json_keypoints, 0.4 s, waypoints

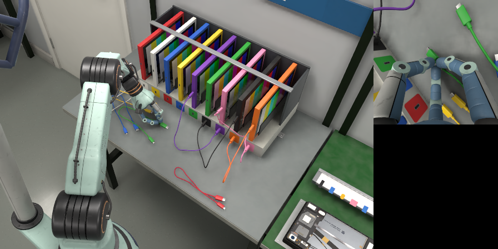R 494 216 30, 10 -55 -83, -14 82 -56, 4, tips 0 -10 145, 8 5 145, -8 5 145. Base. Camera -176 -458 1205, 48 38 -79, 61 -79 -1
{"arm": {"points": [481.8, 282.7, 129.0, 495.5, 206.7, 36.4, 492.1, 226.0, 23.1], "thumb": [0.0, -10.5, 145.4], "index": [8.2, 4.6, 144.8], "middle": [-8.1, 5.1, 144.9]}, "base": [0.0, 0.0, 0.000]}

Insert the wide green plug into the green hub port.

{"arm": {"points": [483.6, 275.6, 125.4, 496.9, 201.4, 31.1, 493.1, 224.0, 16.6], "thumb": [0.0, -11.9, 146.1], "index": [10.6, 5.8, 146.3], "middle": [-10.6, 6.0, 146.3]}, "base": [0.0, 0.1, 0.000]}
